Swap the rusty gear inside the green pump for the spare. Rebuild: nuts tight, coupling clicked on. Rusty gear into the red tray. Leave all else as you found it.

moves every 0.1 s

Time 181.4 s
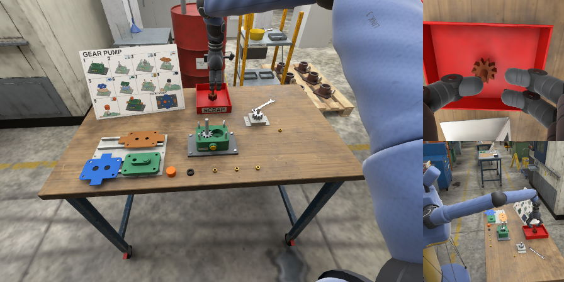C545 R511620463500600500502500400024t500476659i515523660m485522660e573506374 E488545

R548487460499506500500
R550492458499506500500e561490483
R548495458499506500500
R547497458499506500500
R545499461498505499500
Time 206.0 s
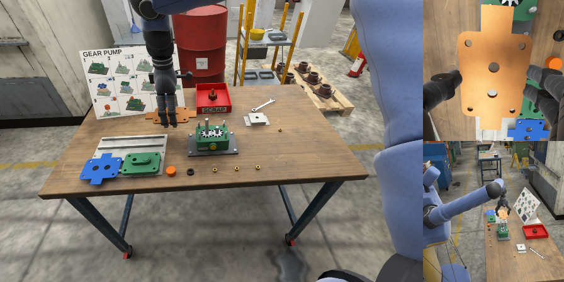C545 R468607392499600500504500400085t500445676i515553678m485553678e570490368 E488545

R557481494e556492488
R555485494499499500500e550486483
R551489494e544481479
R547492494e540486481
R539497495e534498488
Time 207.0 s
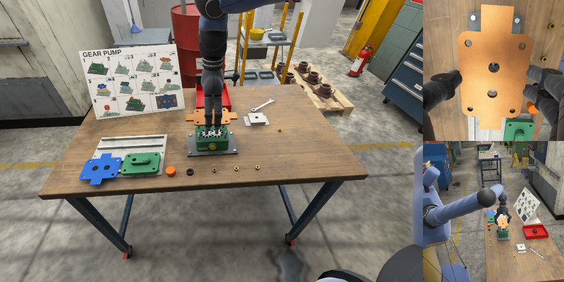C545 R504606388499600499505499400085t500445676i515553678m485553678e604486357 E488545

hold
hold
R500497498
R500497498501500500500
R500498497
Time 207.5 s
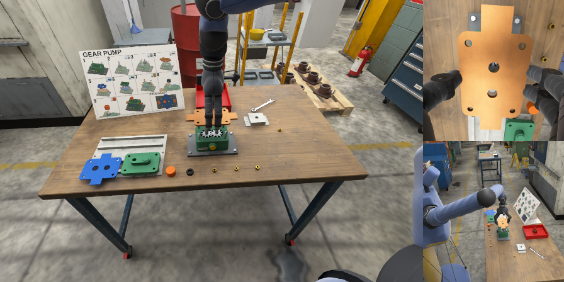C545 R505606388499600500505500400085t500445676i515553678m485553678e604486357 E488545

R499499497501500500500
R499501498
R499501499
R499502499
R499502499
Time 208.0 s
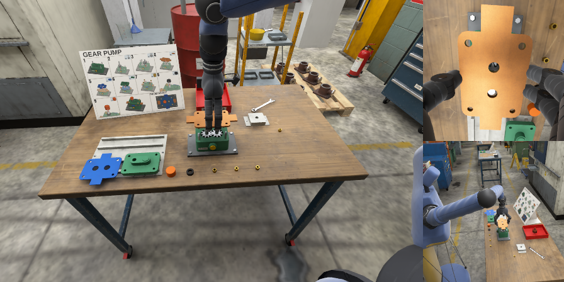C545 R505608388499600500505500400085t500445676i515553678m485553678e604487358 E488545

R499502499
R499502499
R499502498
R499502498
R499502498
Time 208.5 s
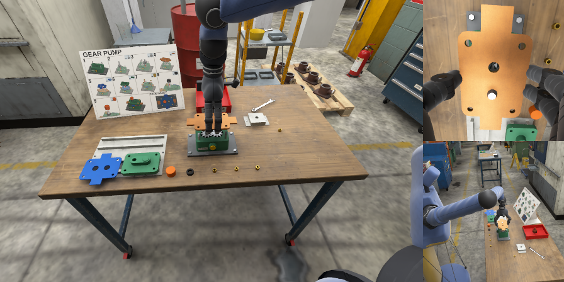C545 R504612388499600500505500400085t500445676i515553678m485553678e604489359 E488545

R499502499
R499502499
R499502499
R499502498
R499502498
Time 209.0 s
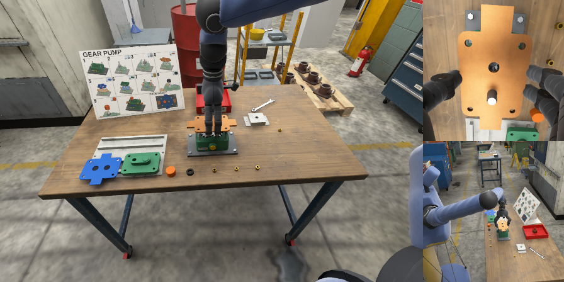C545 R504614388499600500505500400085t500445676i515553678m485553678e604491360 E488545

R499502499
R499502499e499502501
R499502499e499502501
Re500502501
hold
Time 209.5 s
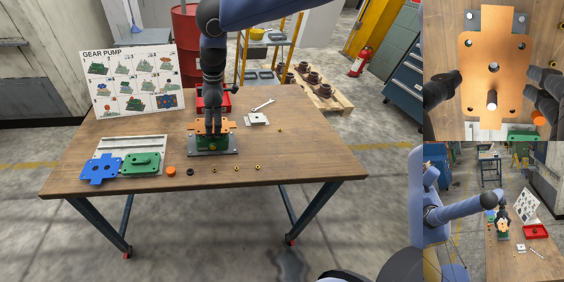C545 R504617388499600500505500400085t500445676i515553678m485553678e603491361 E488545

hold
R500497498
hold
R499499498
R499501499
R499502499
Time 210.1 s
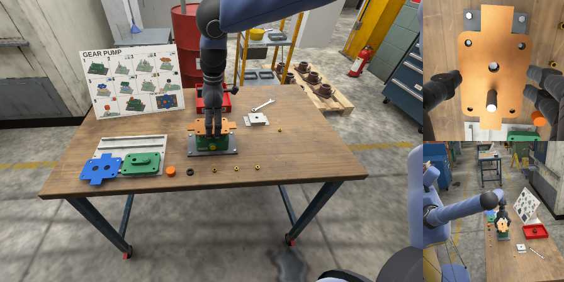C545 R504617388499600500505500400085t500445676i515553678m485553678e603492361 E488545

R499502499
R499503498
R499503498
R499503499
R499502499
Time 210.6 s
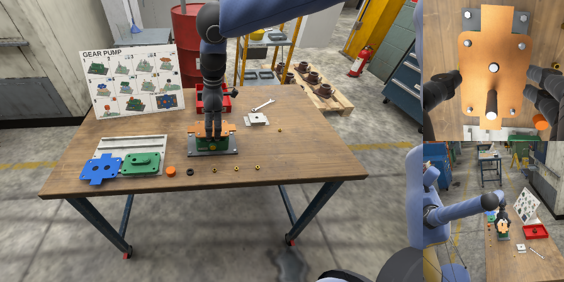C545 R504621388499600500505500400085t500445676i515553678m485553678e603494362 E488545

R500502499
R500502498
R499502498
R499502499
R499502499
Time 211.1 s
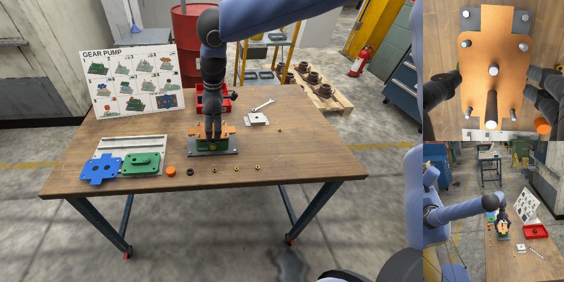C545 R504623388499600500505500400085t500445676i515553678m485553678e602496363 E488545

R499502499
R499502498
R499502499
R499500499
R499496499
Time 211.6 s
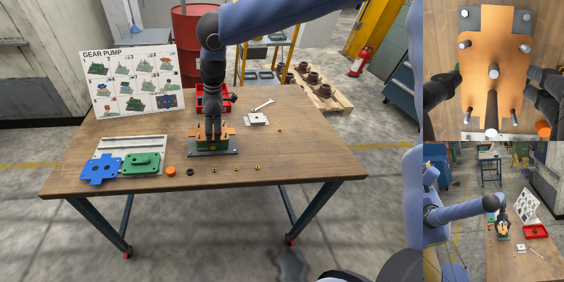C545 R504625388499600500505500400085t500445676i515553678m485553678e602497364 E488545

hold
hold
R500497498
hold
hold
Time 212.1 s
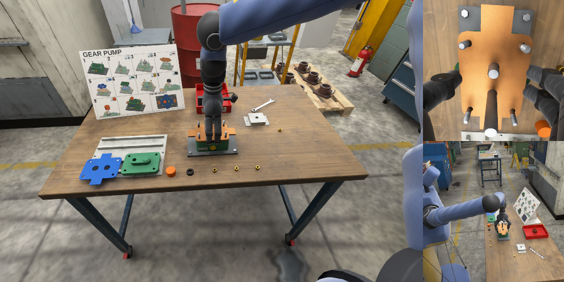C545 R505625388499600500505500400085t500445676i515553678m485553678e602497364 E488545

R499499499t500522497i500483498m500482498
Rt500504500i500497500m500497500
R499499499t500499500i500501500m500501500
Rt500498500i500503500m500503500
Rt500497500i500504500m500504500
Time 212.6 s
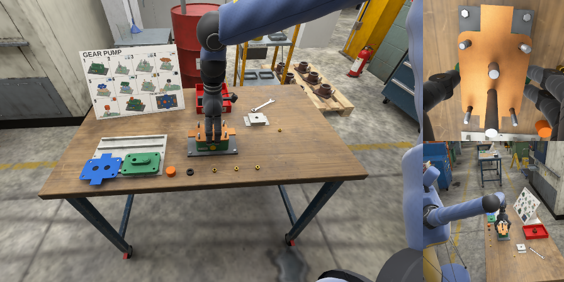C545 R504625388499600500505500400090t500442676i515555678m485555678e602497364 E488545

Rt500495500i500506500m500506500
Rt500491500i500510500m500508500
R499495499t500492500i500507500
R499485499t500485499i500512500m500512500
R492478496t500484500i500517500m500518500
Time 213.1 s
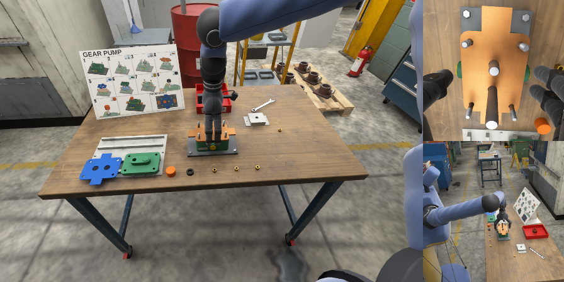C545 R504623388499600500505500400111t500431676i515565678m485565678e603496363 E488545

R476478490t500480500i500522500m500522500
R458483485t500488501e464489506
R445489482500499499500e451491510
R440494480t500498500i500501500e446496511
R439498478e445500511
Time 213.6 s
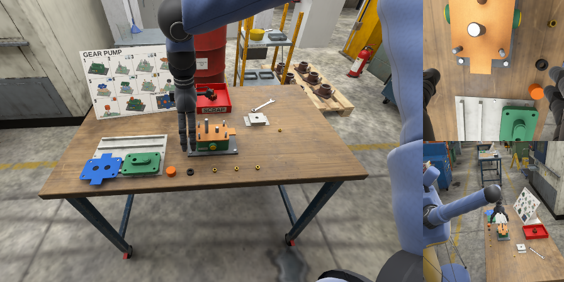C545 R481616380500600500506500400152t500412677i515587678m485587678e584491366 E488545

R439499478e445502509
R440500478e444504507
R440501478e444506505
R440502478e444506503
R439504478e443508501
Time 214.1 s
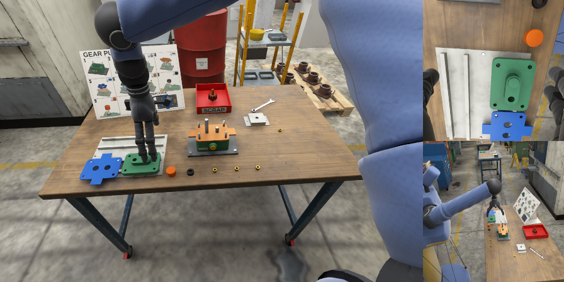C545 R449617370500600500506500400152t500411677i515587678m485587678e554491369 E488545

R439505478e442510499
R441506479500500500500e443511496
R441507479e444512494
R444510480e447513493
R450511482500499501500e454514493
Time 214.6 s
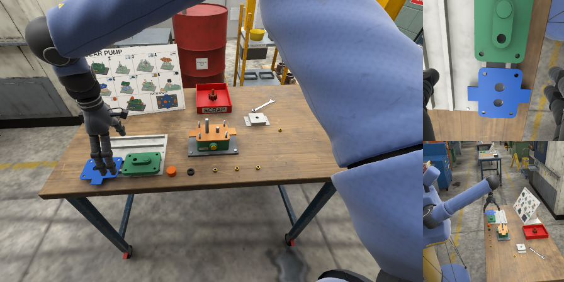C545 R420622360501600500506500400152t500411677i515587678m485587678e523496366 E488545

R457512484e459513492
R465513487e465515493
R474515490
R485518494
R494514498
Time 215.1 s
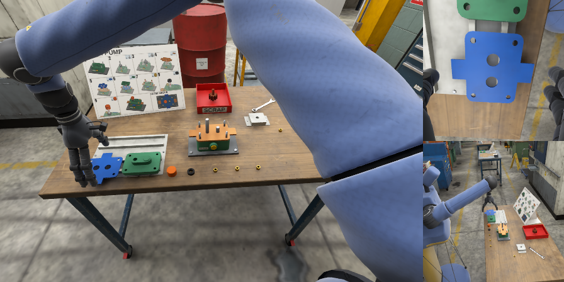C545 R406630356501600500507500400152t500411677i515587678m485587678e507502364 E488545

R499507499
hold
hold
hold
R500504499
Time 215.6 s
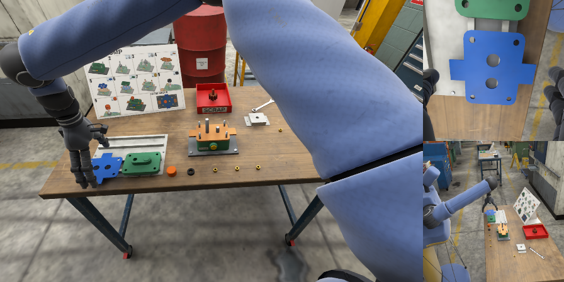C545 R406631356500600500507500400152t500411677i515587678m485587678e506504364 E488545

R500508499
R500511499
R500511499
R500510499
R500508499
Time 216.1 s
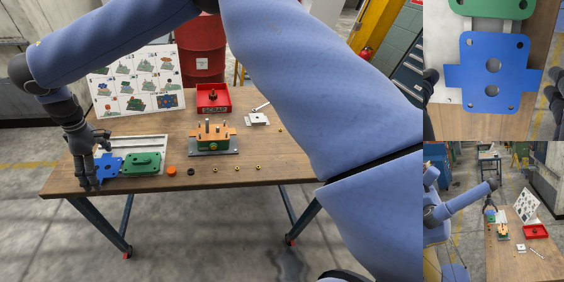C545 R406637356500600500507500400152t500411677i515587678m485587678e506508365 E488545

R500505499
R500503498
hold
hold
hold
R499499500500501500500t500506500i500495500m500495500
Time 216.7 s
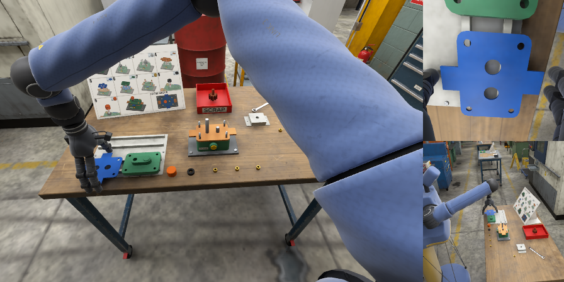C545 R406638356500600500507500400152t500412677i515586678m485587678e505509365 E488545

hold
R499499500t500505500i500495500m500496500
Rt500503500i500496500m500496500
Ri500496500m500496500
Rt500502500i500496500m500496500
Rt500498500i500501500m500500499
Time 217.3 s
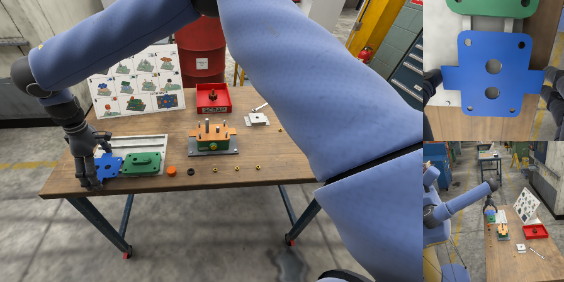C545 R406638356500600500506500400138t500418677i515578678m485579678e505509365 E488545

Rt500502501i500499500m500499500
Rt500506502i500497501m500497501
Rt500510502i500492501m500493502
Rm500493502
Ri500492501m500493501
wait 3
R500489499
R503478500
